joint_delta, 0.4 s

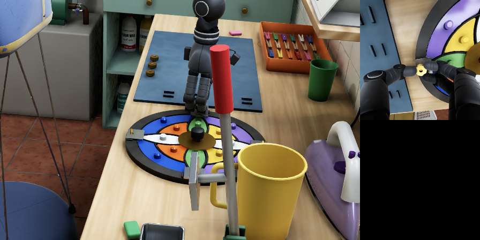R joints 116 40 -126 113 -65 11 -106, 710 -242 866, 0 0 -100, -8 -100 0, 12, tips 0 -18 157, 15 16 159, -15 17 159. Torso joints 613. Base. Camera 869 -1579 1522, -14 88 -46, 98 19 7

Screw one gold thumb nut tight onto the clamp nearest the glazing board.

R473515542496466489942488t500510495i500491495m500491496 B500500500
